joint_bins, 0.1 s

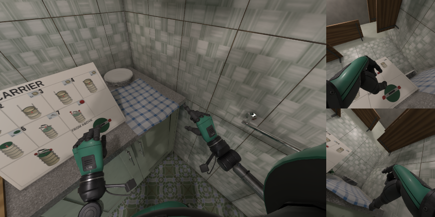R joints -35 29 2 122 10 28 16, 407 -215 999, 89 33 -31, 30 9 95, 72, tips 15 -12 123, 15 106 124, 6 44 74, -10 40 66, -21 39 60. L joints -19 37 -37 131 81 52 -74, 394 124 1026, 94 -1 -34, -34 -3 -94, 17, tips 15 -25 124, 15 -70 126, 7 -44 74, -10 -40 66, -22 -40 60. Torso joints 333. Base. Head -15 42. Camera 103 -25 1393, 68 -19 -70, -26 -97 1

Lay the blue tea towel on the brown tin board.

129 128 128 128 128 128 128 190 128 128 128 128 128 128 128 128 128 128 128 128 128 128 128 128 128 128 128 128 128 128 45 128 128 128 128 128 128 128 128 128 128 128 128 128 128 128 128 132 122 126 128 128
